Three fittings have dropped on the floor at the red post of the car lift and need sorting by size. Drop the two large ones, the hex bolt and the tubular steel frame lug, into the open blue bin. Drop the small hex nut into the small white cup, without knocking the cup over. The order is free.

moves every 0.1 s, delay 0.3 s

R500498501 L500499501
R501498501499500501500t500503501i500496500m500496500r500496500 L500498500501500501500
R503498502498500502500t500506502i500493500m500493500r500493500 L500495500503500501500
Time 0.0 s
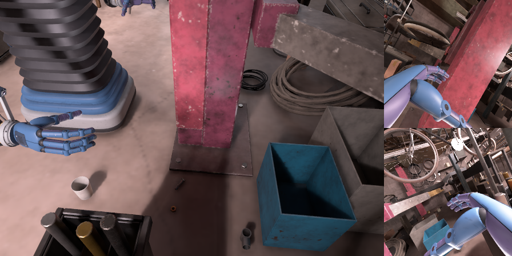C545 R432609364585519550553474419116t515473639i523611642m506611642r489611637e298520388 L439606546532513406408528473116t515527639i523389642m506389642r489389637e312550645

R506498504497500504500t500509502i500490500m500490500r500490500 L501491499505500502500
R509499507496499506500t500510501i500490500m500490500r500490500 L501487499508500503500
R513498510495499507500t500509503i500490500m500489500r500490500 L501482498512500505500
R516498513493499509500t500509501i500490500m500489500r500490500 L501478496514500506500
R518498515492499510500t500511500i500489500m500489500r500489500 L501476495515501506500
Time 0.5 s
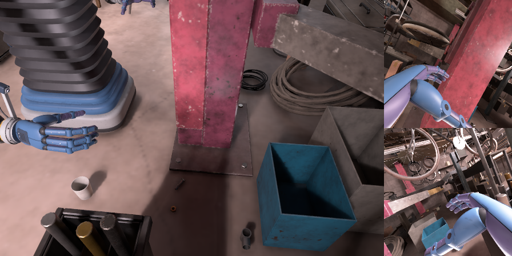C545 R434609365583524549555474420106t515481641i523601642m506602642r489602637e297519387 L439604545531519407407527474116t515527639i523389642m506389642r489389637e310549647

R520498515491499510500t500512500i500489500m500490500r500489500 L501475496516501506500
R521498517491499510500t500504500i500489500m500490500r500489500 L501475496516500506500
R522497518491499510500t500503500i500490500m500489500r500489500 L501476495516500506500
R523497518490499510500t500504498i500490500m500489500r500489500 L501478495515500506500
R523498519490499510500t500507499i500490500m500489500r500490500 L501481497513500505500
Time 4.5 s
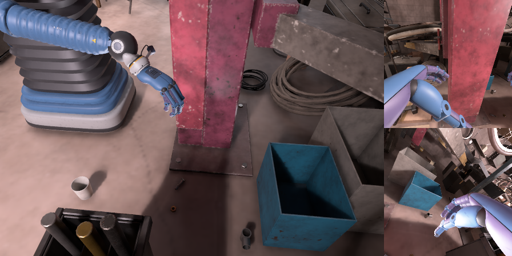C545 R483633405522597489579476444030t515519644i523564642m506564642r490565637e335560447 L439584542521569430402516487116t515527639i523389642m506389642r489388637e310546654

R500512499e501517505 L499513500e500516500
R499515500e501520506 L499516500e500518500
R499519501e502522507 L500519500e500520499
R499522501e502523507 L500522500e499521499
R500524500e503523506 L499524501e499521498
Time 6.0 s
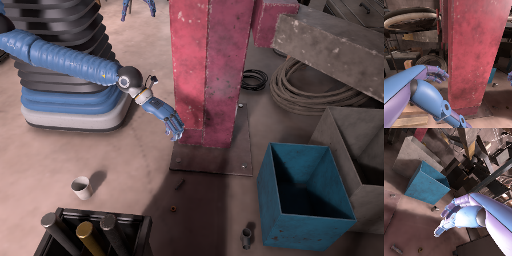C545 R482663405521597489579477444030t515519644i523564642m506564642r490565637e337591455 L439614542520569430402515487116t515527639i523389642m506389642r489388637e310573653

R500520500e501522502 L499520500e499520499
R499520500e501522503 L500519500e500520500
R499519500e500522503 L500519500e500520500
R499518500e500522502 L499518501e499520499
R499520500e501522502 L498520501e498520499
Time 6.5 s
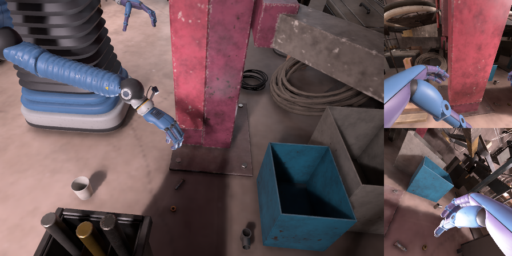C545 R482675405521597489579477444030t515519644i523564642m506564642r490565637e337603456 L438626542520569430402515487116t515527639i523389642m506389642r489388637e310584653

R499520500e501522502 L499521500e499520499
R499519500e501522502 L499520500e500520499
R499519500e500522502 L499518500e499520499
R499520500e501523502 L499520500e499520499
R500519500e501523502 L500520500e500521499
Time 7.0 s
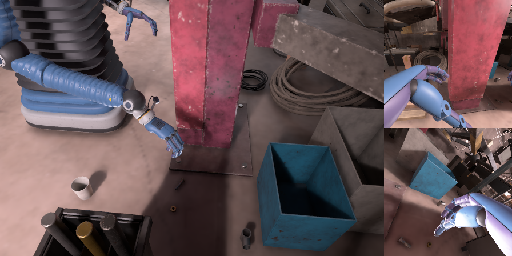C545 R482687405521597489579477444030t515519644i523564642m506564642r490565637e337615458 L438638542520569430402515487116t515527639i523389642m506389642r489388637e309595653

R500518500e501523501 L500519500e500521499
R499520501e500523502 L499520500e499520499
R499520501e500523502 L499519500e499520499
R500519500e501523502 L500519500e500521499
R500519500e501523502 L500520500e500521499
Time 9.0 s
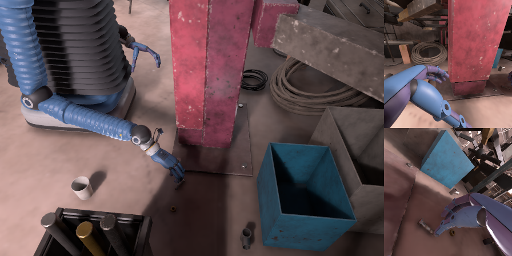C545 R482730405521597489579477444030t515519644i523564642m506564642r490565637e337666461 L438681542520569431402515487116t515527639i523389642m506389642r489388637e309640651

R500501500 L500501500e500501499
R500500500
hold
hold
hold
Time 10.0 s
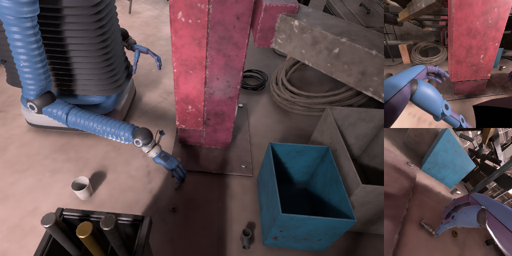C545 R484733405521597489579477444030t515519644i523564642m506564642r490565637e338672461 L439684542521569431402516487116t515527639i523389642m506389642r489388637e309645651

R507522500506500510500e521498472
R506521500505500510500e522499483
R505517500504500508500
R503512500503500506500
R501507500502500503500
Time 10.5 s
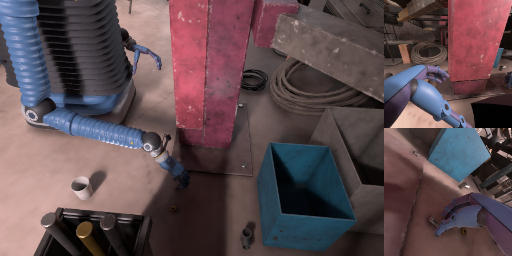C545 R486743406507600497582492443030t515519644i523564642m506564642r490565637e345671446 L439684542521569431402516487116t515527639i523389642m506389642r489388637e309645651

R499506500501500502500t500501500
R498506501i500503501
Rt500502500
R498506501m500501501
Rt501504501i500501501
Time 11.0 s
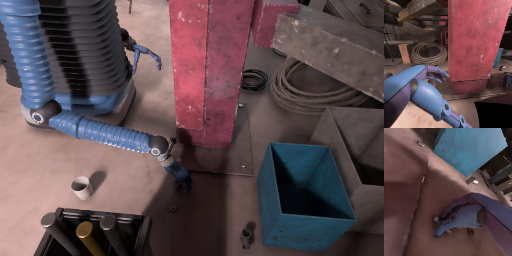C545 R488747406498600502582503442030t515517644i523562641m506564642r490565637e351670443 L439684542521569431402516487116t515527639i523389642m506389642r489388637e309645651

R497504502t501508501i500499500m500499500
R495502503t501513501i499496500m500498500r500495500
R496502503t501521500i499491497m500495498
Rt502524499i498487496m500494498r500495500
R499501500t502524499i499489497m500494499r500496500
R500500499t502524498i500494499m500495499r500496500
R500499499t502521498i499491498m500495499r500495500
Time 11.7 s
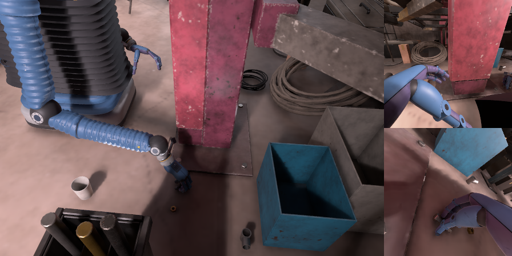C545 R487747407497600502582503442022t514523645i522559641m506561641r490561637e351671443 L439684542520569431402516487116t515527639i523389642m506389642r489388637e309645651

R500496499t502520498i499489497m500494499r500495500
R500489500t502520498i498486496m500493499r500496498
R500481500i498485494m500493498r500496498
R500475500t502521497m500492497
R499475500r500499500
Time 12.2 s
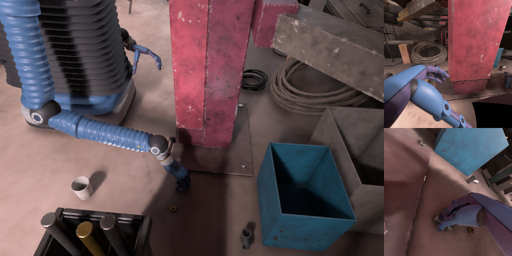C545 R487747407497600502582504442008t514532645i522554641m506556640r490555638e350670443 L439684542520569431402516487116t515527639i523389642m506389642r489388637e309645651

R499484500
Rm499494498
hold
R500498501
R500497501
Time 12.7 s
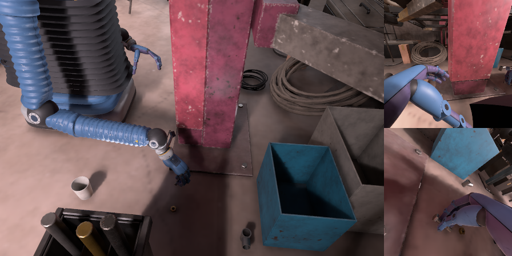C545 R487737407497600502582503442007t514531644i522552641m506554641r489554637e348670442 L439684542521569431402516487116t515527639i523389642m506389642r489388637e309645651

R500493500499500498500
R501487500499499496500
R504477500498499494500
R507468498496499491500
R510460498495498488500
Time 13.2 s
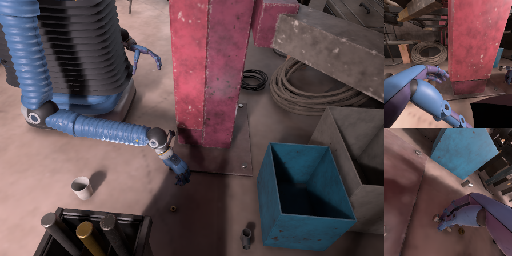C545 R487736407498600501582502442007t514531644i522552641m506554641r489554637e348670442 L439684542521569431402516487116t515527639i523389642m506389642r489388637e309645651

R513455497495498487500
R518453495495498488500t504523498i498486494m500493497
R522454494495499488500e505500495
R526455493495499489500e512500496
R528458492495499490500i497485493r500500501e518501498
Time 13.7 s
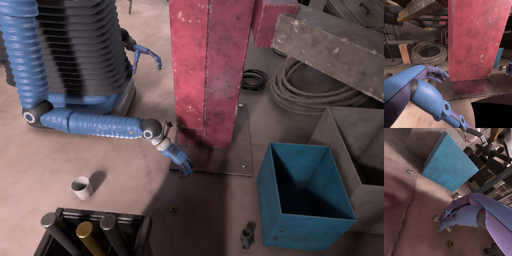C545 R492718405516599494582484445007t514531644i522552641m506554642r489554637e343669443 L439684542521569431402516487116t515527639i523389642m506389642r489388637e309645651

R531460491495500491500e523501498
R533463491495500491500
R536463490495500492500r500499500
R538465489496500493500
R540468489496500493500
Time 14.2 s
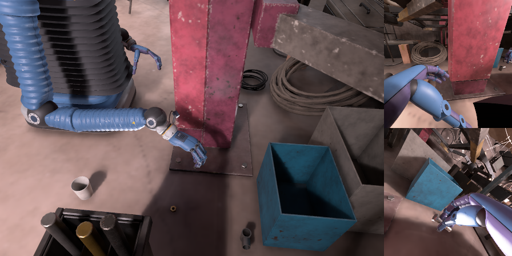C545 R508695401535593486578463449007t514531645i523552641m506554641r489554638e351670441 L439684542520569431402516487116t515527639i523389642m506389642r489388637e309645651

R540471489496500493500
R542472488497501494500
R543474487497501495500
R544477487497501495500e543492495
R545481487498501495500
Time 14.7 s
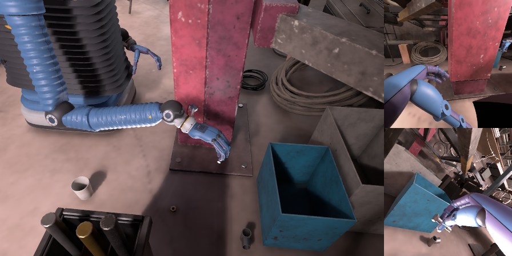C545 R530677395547586479572449453007t514531645i523552641m506554641r489553638e370669439 L439684542521569431402516487116t515527639i523389642m506389642r489388637e309645651

R547484486499500496500i497484492m500493496r500499500
R548487486499500497500
R548491485499501498500
R548497486500501498500
R548503486501501498500
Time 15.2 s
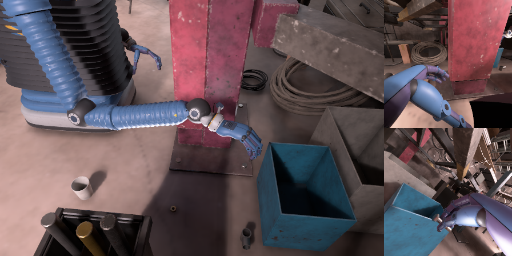C545 R555667387553581476567442454007t514531645i522552641m506554641r489553638e394664436 L439684542521569431402516487116t515527639i523389642m506389642r489388637e309645651

R547510486502500499500
R544517486503500501500
R540523487504500501500
R535529489506500501500
R530534490506500502500
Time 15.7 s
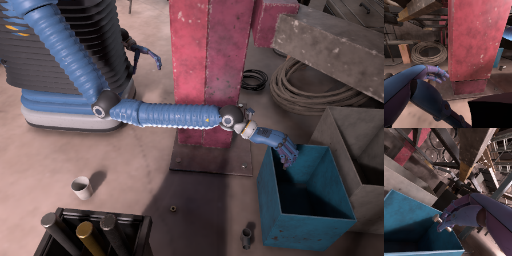C545 R582668379555580476565441452007t514530645i522551640m506553641r489553638e420654436 L439684542521569431402516487116t515527639i523389642m506389642r489388637e309645651

R524532492505500502500
R517528494505499502500t502518498i498488494m500496498
R510520496504499502500t501506500i499496498m500499499
R505512497502500501500t500499500i500501500m500501500r500501500
R502505500
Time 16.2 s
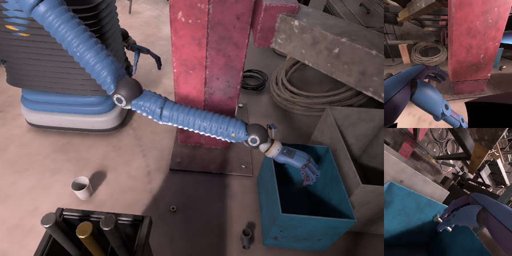C545 R601685374553584484567448447007t514530645i522551640m506553641r489553638e443638435 L439684542521569431402516487116t515527639i523389642m506389642r489388637e309645651

Ri500501500m500501500r500502500
R499497500t501500500m500501500r500502500
Rt500496500i500504500m500504500r500505500
Rt500493500i501507501m500507501r500509500
Rt500493500i501507501
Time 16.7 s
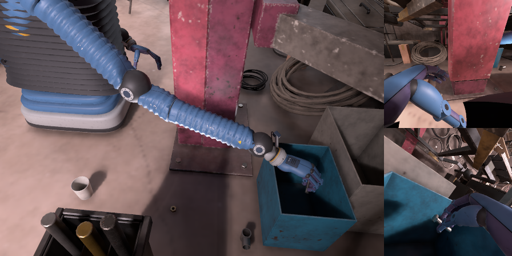C545 R604692373551585487568451446010t514529645i522553641m506554641r489554638e449631434 L439684542521569431402516487116t515527639i523389642m506389642r489388637e309645651

Ri501505501
Rr500501499
hold
R499496500m500501500
hold
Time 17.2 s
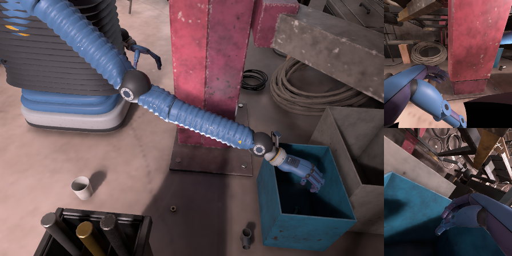C545 R604692373551585487568451445025t514522645i523561642m506562642r489563638e449631434 L439684542520569431402516487116t515527639i523389642m506389642r489388637e309645651

hold
hold
R498492500499499500500t500495499i500505500m500504500r500504500
R496485499498498500500t500492499i500508500m500507500r500507500
R492476498497496499500t500489499i500510500m500510500r500510500
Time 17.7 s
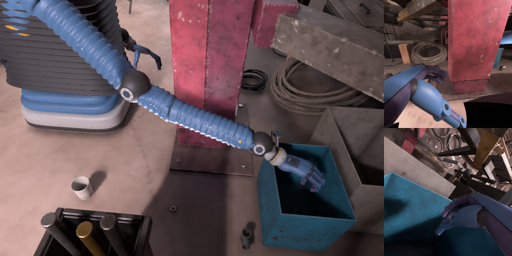C545 R604692373551585487568451445026t514521645i523562642m506563642r489563637e449631434 L439684542520569431402516487116t515527639i523389642m506389642r489388637e309645651

R489468499495494498500t500489499i500510500m500510500r500510500
R483461497492492498500e466513468
R479457497490490498500e460509458
R472460497489489499500
R466468497489488500500
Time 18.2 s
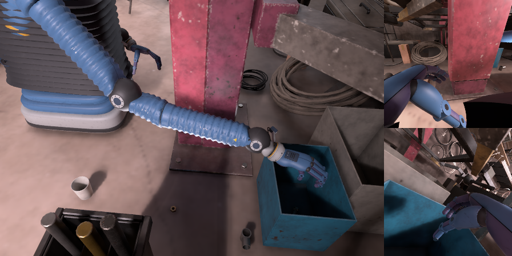C545 R600681372553583485571447454050t515510644i523574642m506575642r489575637e441636428 L439684542520569431402516487116t515527639i523389642m506389642r489388637e309645651

R461479496488487501500
R457490495487488502500
R455503495488488504500
R455513495488489505500
R457522493488490506500
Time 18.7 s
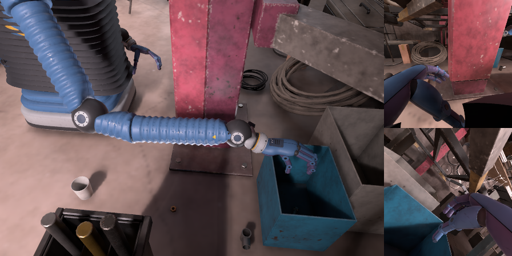C545 R583665369557579478578439482054t515508644i523576642m506576642r489577637e416638403 L439684542521569431402516487116t515527639i523389642m506389642r489388637e309645651

R460530493489491507500
R464534492489491508500
R467538493489492508500
R471540492490493508500
R476543493490493509500
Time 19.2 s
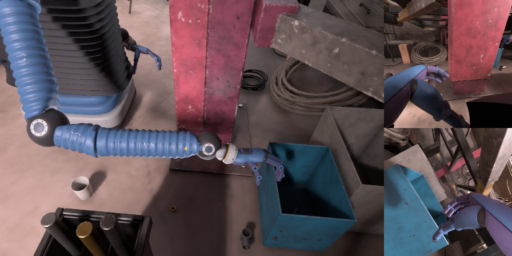C545 R560676366553579470584447511054t515508644i523576642m506576642r489577637e393632384 L439684542520569431402516487116t515527639i523389642m506389642r489388637e309645651

R481544492490493510500
R485546492490493511500
R492546491489494511500
R498545491489494511500
R502539492491495511500
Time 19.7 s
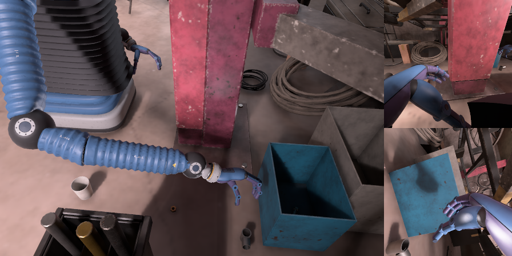C545 R546701361544581461589466531054t515508644i523576642m506576642r489577637e387626376 L439684542520569431402516487116t515527639i523389642m506389642r489388637e309645651

R504529492493496509500
R504518495495498506500
R503510497497499504500
R502504500498499502500
hold
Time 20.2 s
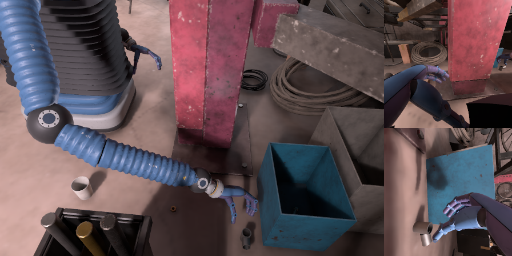C545 R546723355534580451589489544054t515508644i523576642m506576642r489577637e401621377 L439684542520569431402516487116t515527639i523389642m506389642r489388637e309645651

R499499501500500501500
R500497500
hold
hold
R501501499500501500500
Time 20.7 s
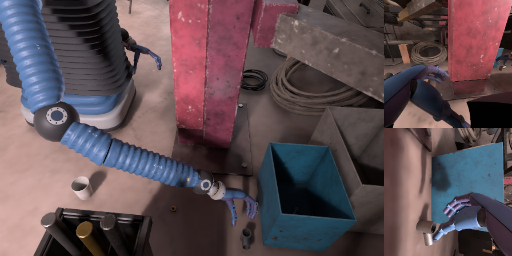C545 R547725355532580449589493545054t515508644i523576642m506576642r489577637e406620378 L439684542521569431402516487116t515527639i523389642m506389642r489388637e309645651

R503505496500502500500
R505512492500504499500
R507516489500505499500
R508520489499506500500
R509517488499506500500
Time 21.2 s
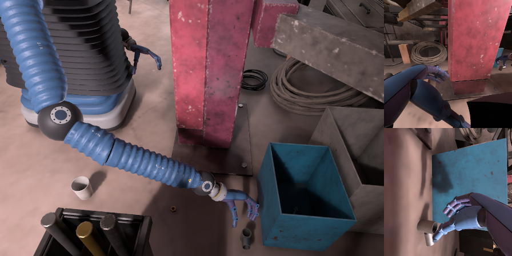C545 R548728353531580448590493543054t515508644i523576642m506576642r489577637e407620380 L439684542520569431402516487116t515527639i523389642m506389642r489388637e309645651

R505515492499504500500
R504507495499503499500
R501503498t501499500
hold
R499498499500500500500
